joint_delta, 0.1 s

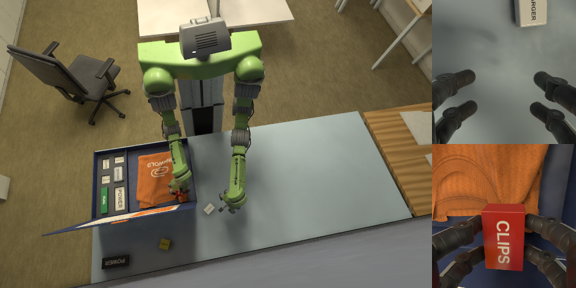R joints -6 -30 51 92 111 145 33, 399 -214 128, 5 -18 -98, 0 98 -18, 35, tips 18 -25 146, 18 26 146, -18 26 146, -18 -25 146. L joints -15 1 61 35 51 -126 89, 516 52 110, -10 -8 -99, -88 -47 13, 58, tips 18 37 146, 18 -37 147, -18 -37 147, -18 37 146. Torso joints 748. Base. Camera 755 -95 1459, -41 10 -91, 18 98 2

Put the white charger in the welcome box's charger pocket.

R497502502494492503501485t500511497i500483495m500483495r500517495 L458555456465475549540500t500500500i500500500m500500500r500500500 B500500500
